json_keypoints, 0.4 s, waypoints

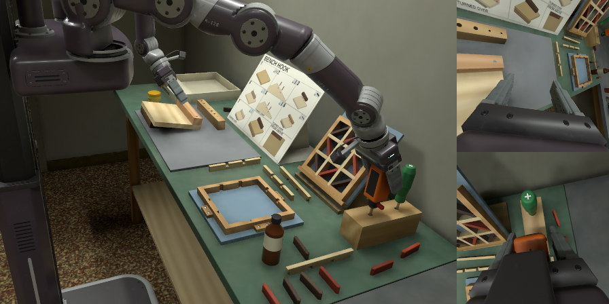R 653 -468 171, 50 -1 -86, -1 -100 1, 68. L 385 229 150, 43 -54 -72, -31 -84 45, 75. Base. Camera -48 -1054 637, 39 80 -45, 91 -41 6
{"right": {"points": [592.3, -467.2, 274.4, 652.9, -424.1, 170.3, 652.2, -512.3, 170.9]}, "left": {"points": [334.0, 293.8, 236.4, 370.8, 188.9, 170.9, 399.9, 268.7, 128.3]}, "base": [0.0, 0.0, 0.000]}

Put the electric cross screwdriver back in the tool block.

{"right": {"points": [555.7, -466.1, 332.1, 616.3, -423.0, 228.0, 615.6, -511.2, 228.6]}, "left": {"points": [334.0, 293.7, 236.5, 370.8, 188.8, 171.0, 399.9, 268.6, 128.4]}, "base": [-0.1, 0.2, 0.000]}
